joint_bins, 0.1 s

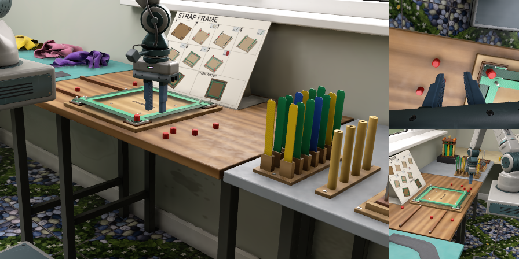R joints 49 38 0 122 1 20 -61, 335 -317 76, 0 0 -100, -19 98 0, 30. Torso joints 526. Base. Camera -549 -1202 422, 73 62 -31, 65 -76 3

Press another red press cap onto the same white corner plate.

131 132 128 123 128 129 125 69 128 128 128 128
